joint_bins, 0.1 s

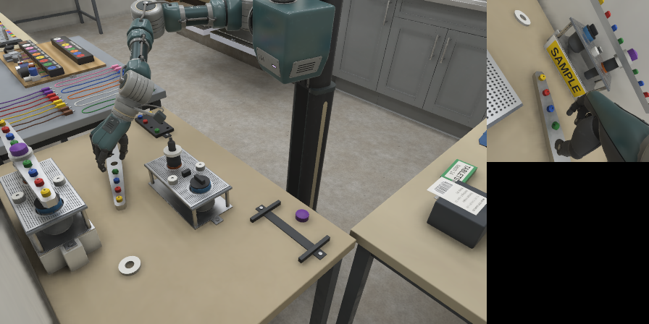R joints 92 16 -106 87 53 -59 52, 626 59 857, 12 -23 -97, 87 49 -1, 32, tips 15 14 125, 15 79 125, 6 44 75, -9 40 66, -21 39 60. Torso joints 631. Base. Camera 666 937 1458, -36 -71 -60, -89 46 -1

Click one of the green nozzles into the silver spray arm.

130 127 125 131 123 129 121 53 128 130 128 128 128 128 128 128 128 128 128 128 128 128 128 128 128 128 128
